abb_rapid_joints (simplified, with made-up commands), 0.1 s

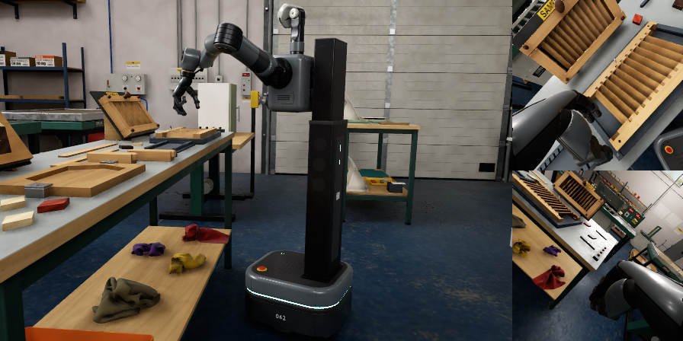R joints -16 54 43 121 86 -93 -23, 402 -482 995, 0 1 -100, 87 50 1, 0, tips 16 42 123, 24 51 125, 6 50 124, -13 51 121. L joints 41 109 -36 138 96 -74 61, 422 301 1001, -42 -9 -90, -88 -20 43, 55, tips 17 -11 124, 27 -83 124, 6 -83 125, -13 -41 66. Torso joints 619. Base. Camera -726 1844 1051, 46 -87 -17, -88 -47 2
T_ROB_R: MoveAbsJ [-15.7,53.6,43.4,121.1,85.5,-92.6,-23.2], v10, fine, tool0;
T_ROB_R: g_MoveTo 0.0;
T_ROB_R: Set_thumb [16.2,42.1,122.9];
T_ROB_R: Set_index [23.8,51.0,124.7];
T_ROB_R: Set_middle [5.6,50.4,124.1];
T_ROB_R: Set_ring [-13.0,51.5,121.3];
T_ROB_L: MoveAbsJ [41.1,108.8,-36.0,137.7,96.1,-74.5,61.0], v10, fine, tool0;
T_ROB_L: g_MoveTo 55.4;
T_ROB_L: Set_thumb [16.8,-10.9,123.8];
T_ROB_L: Set_index [26.8,-82.8,124.5];
T_ROB_L: Set_middle [5.6,-82.8,124.8];
T_ROB_L: Set_ring [-13.1,-40.5,66.4];
Set_torso [619.1];
Set_base [0.0,0.0,0.0];

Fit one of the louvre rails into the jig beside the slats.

T_ROB_R: Set_thumb [18.2,52.1,119.9];
T_ROB_R: Set_index [22.8,44.0,122.7];
T_ROB_R: Set_middle [5.6,47.4,123.1];
T_ROB_R: Set_ring [-13.4,51.3,121.3];
T_ROB_L: MoveAbsJ [38.6,122.7,-38.8,139.2,99.5,-64.5,62.1], v600, fine, tool0;
T_ROB_L: g_MoveTo 55.5;
T_ROB_L: Set_thumb [16.9,-10.9,123.8];
T_ROB_L: Set_index [26.5,-83.0,124.5];
T_ROB_L: Set_middle [5.6,-82.9,124.7];
T_ROB_L: Set_ring [-13.3,-40.5,66.6];
